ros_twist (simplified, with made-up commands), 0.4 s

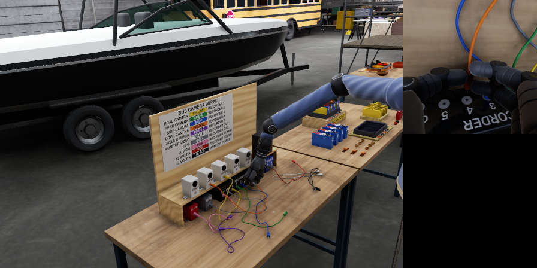R 766 -619 32, 25 16 -95, 46 85 26, 3, tips 0 -15 159, 15 9 159, -15 12 161. Base. Camera 553 1134 1012, 26 -90 -35, -97 -26 -5

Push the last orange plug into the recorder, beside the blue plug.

twist: {linear: {x: 0.026, y: -0.012, z: 0.009}, angular: {x: 0.00, y: 0.00, z: 0.00}}
gripper: {position: 0.000}
thumb: {thumb_x: 0.000, thumb_y: 0.000, thumb_z: 0.000}
index: {index_x: 0.000, index_y: 0.000, index_z: 0.000}
middle: {middle_x: 0.000, middle_y: 0.000, middle_z: 0.000}
cmd_vel: {linear: {x: 0.000, y: 0.000}, angular: {z: 0.000}}
